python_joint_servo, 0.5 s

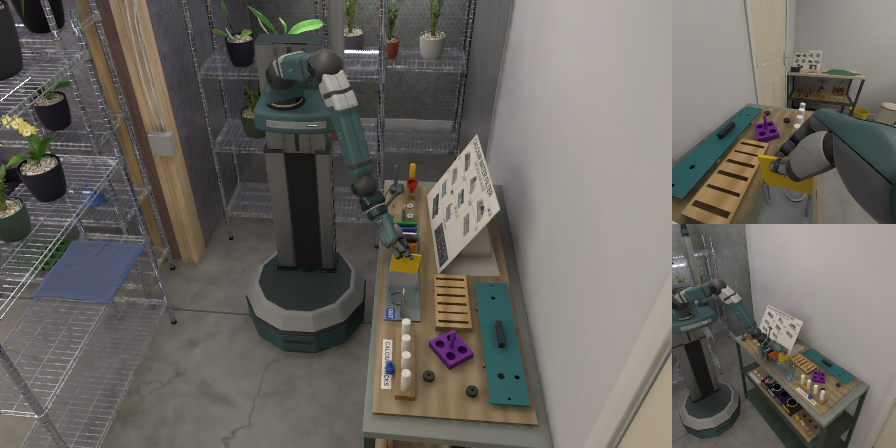R joints -35 61 88 -23 54, 621 442 169, 8 65 -76, 100 -8 3, 0, tips 16 38 125, 17 54 126, 7 44 68. Torso joints 801. Base. Camera 1796 386 1236, -77 -10 -63, -10 99 -3
arm.servo_j([-0.616, 1.056, 1.543, -0.401, 0.939])
arm.gripper.move(0.000)
arm.move_thumb(0.016, 0.038, 0.125)
arm.move_index(0.017, 0.054, 0.126)
arm.move_middle(0.007, 0.044, 0.068)
torso.move(0.801)
base.move(0.000, 0.000, 0.000)

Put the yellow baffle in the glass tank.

arm.servo_j([-0.613, 1.067, 1.543, -0.412, 0.937])
arm.move_thumb(0.017, 0.043, 0.123)
arm.move_index(0.017, 0.048, 0.124)
